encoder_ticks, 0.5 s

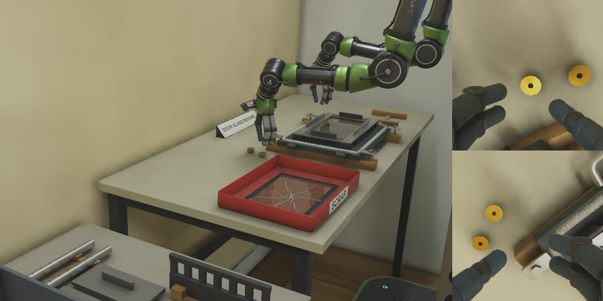R joints -4 2 96 -21 -70 -140, 517 -219 112, -7 6 -100, -83 54 9, 38, tips 0 -28 145, 12 28 147, -12 27 147. L joints 9 5 85 29 -67 125, 528 253 66, -6 5 -100, 77 -64 -8, 39, tips 0 29 146, 12 -27 147, -12 -28 147. Torso joints 815. Base. Camera -204 1729 578, 48 -81 -32, -86 -52 2
2003,2066,3140,1806,1255,452,38,0,-28,145,12,28,147,-12,27,147,2155,2102,3010,2374,1287,3468,39,0,29,146,12,-27,147,-12,-28,147,815,0,0,2048

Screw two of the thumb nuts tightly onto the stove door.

2061,2095,3017,1773,1343,512,39,0,-28,146,12,28,147,-12,27,147,2155,2101,3011,2374,1287,3468,39,0,29,146,12,-28,147,-12,-28,147,815,0,0,2048
